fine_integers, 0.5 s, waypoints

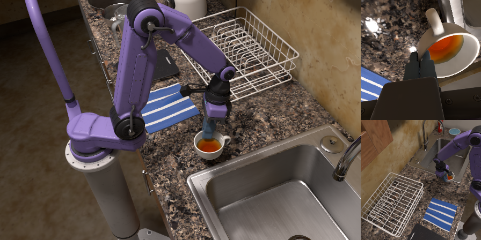R 325 -99 78, -27 -6 -96, -26 -96 14, 6. Camera 60 -725 876, 20 65 -73, 93 -36 -7
32472,-9928,7818,29830,-4236,-3983,604

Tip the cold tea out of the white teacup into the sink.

36794,-19150,8646,29644,1442,-3504,100
